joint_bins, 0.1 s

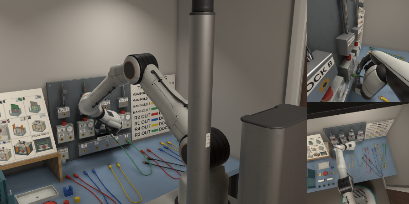R joints -2 47 76 137 -59 -17, 846 -122 134, 52 -6 -85, -12 -99 0, 0, tips 25 53 154, 29 79 157, 9 64 89, -15 61 79, -31 59 72. Torso joints 579. Base. Camera -507 652 689, 75 -61 -25, -63 -77 -1

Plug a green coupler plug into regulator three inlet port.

128 128 127 129 128 127 1 128 128 128 128 128 128 128 128 128 128 128 128 128 128 128 128 128 128 128
